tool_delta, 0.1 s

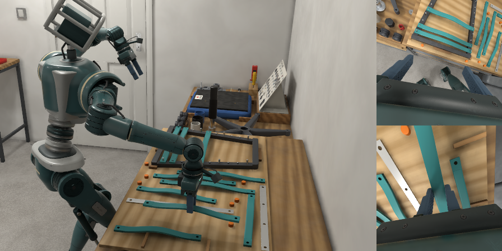R 31 747 1105, 0 100 0, -25 0 -97, 25. L -220 498 1801, 49 86 -12, -6 -10 -99, 110. Base. Camera 1641, 1 38 92, 100 -3 0

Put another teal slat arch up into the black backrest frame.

R500500500500500500475 L500501500 B528524485
